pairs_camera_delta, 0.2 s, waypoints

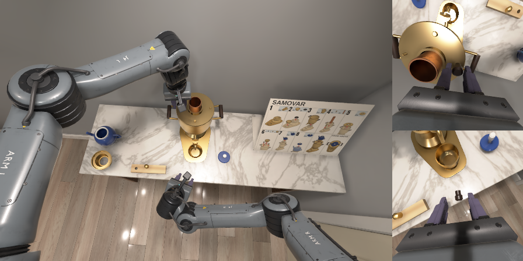R -48 220 817, 20 -15 97, 92 36 -14, 49. L -66 -106 745, 0 36 93, -100 4 -2, 30. Base. Head 5 69. Camera 919, 0 -36 -93

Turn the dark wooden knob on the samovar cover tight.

R: position x=+0 y=+0 z=+0 | L: position x=+0 y=+0 z=+0 rotation rx=+0.0 ry=+0.1 rz=+0.2 grip=-28 | base forward=+0 left=+0 turn_left=+0.0 | head pan=-0.1 tilt=+0.0
